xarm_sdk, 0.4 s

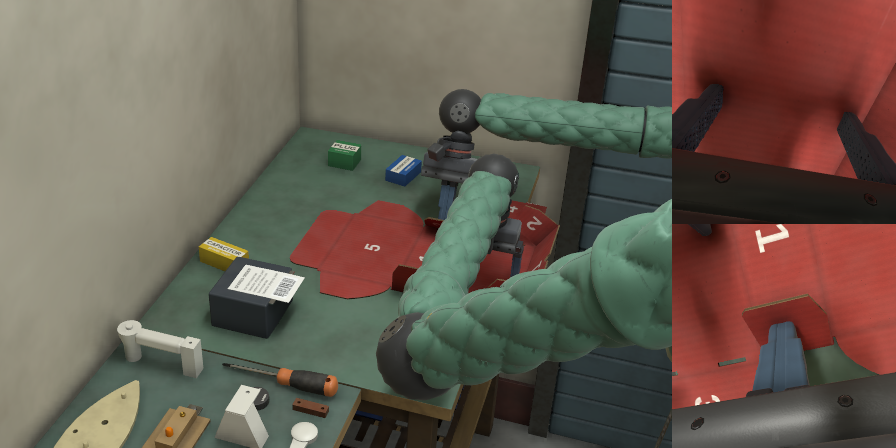R 726 -408 847, -9 38 -92, 98 22 0, 0. L 589 -314 815, 0 0 -100, -97 -24 0, 100. Camera -7 1067 1902, 47 -69 -55, -83 -56 0
right.set_servo_cartesian([726.3, -407.8, 847.0, -179.9, -22.9, 102.6])
right.set_gripper_position(0)
left.set_servo_cartesian([589.5, -314.5, 815.0, 179.9, 0.3, -76.4])
left.set_gripper_position(774)

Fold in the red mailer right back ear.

right.set_servo_cartesian([720.9, -385.2, 857.1, -177.9, -20.3, 102.1])
left.set_servo_cartesian([589.8, -313.9, 807.4, 180.0, 0.3, -76.1])
left.set_gripper_position(775)
